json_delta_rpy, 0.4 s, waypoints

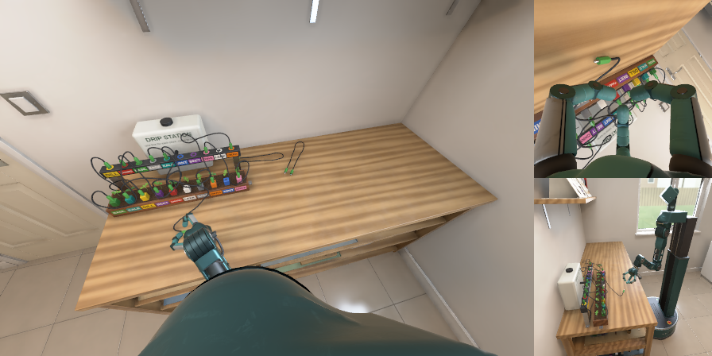R 440 212 83, 62 62 -48, 6 57 82, 24, tips 0 -20 136, 17 10 136, -18 10 136. Base. Camera 104 -19 709, 62 -15 -77, -24 -97 0

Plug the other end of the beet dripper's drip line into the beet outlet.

{"arm": {"position": {"x": 4.8, "y": 4.3, "z": -7.1}, "rotation": {"roll": 16.3, "pitch": 13.5, "yaw": -23.3}, "thumb": {"thumb_x": 0.0, "thumb_y": -0.1, "thumb_z": 0.0}, "index": {"index_x": -0.2, "index_y": 0.3, "index_z": -0.2}, "middle": {"middle_x": -0.3, "middle_y": 0.0, "middle_z": -0.2}}}
